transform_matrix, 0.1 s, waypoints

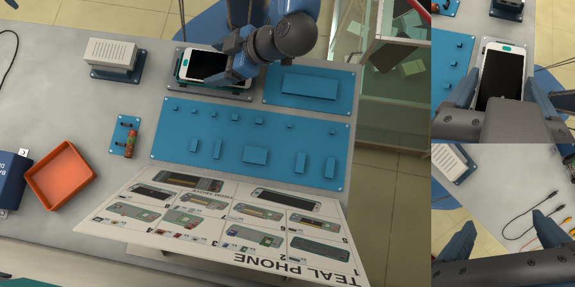R 520 -272 1046, 8 5 -100, 97 -25 7, 94. L 379 138 896, 15 -70 -70, -98 -22 1, 79. Base. Camera 698 357 1620, -20 -19 -96, -41 91 -9
right matrix: 0.244 0.966 0.083 0.520 0.967 -0.249 0.051 -0.272 0.070 0.068 -0.995 1.046; gripper: 0.094
left matrix: 0.157 -0.976 0.152 0.379 -0.682 -0.218 -0.698 0.138 0.715 0.006 -0.699 0.896; gripper: 0.079
base: 0.000 0.000 0.000

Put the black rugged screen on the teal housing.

right matrix: 0.244 0.966 0.084 0.520 0.967 -0.249 0.051 -0.272 0.070 0.068 -0.995 1.046
left matrix: 0.157 -0.975 0.158 0.382 -0.679 -0.223 -0.700 0.128 0.717 0.003 -0.697 0.892; gripper: 0.078
